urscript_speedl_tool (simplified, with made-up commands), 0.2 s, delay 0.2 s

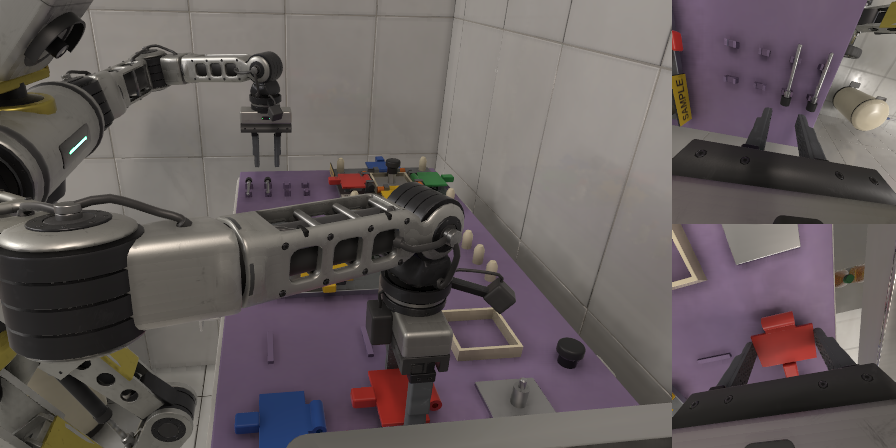R 88 413 424, 1 100 0, 13 -1 -99, 79. L -148 391 1109, -1 100 0, -99 -1 -13, 34. Base. Camera 461, 1 44 90, 100 -3 0

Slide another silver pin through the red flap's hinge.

right: speedl(in_tool([-0.090, -0.221, -0.022, 0.00, 0.00, 0.00]), a=5)
right: rq_move(85)
left: speedl(in_tool([0.000, 0.000, 0.000, 0.00, 0.00, 0.00]), a=5)
left: rq_move(177)
set_base([0.000, 0.000, 0.00])
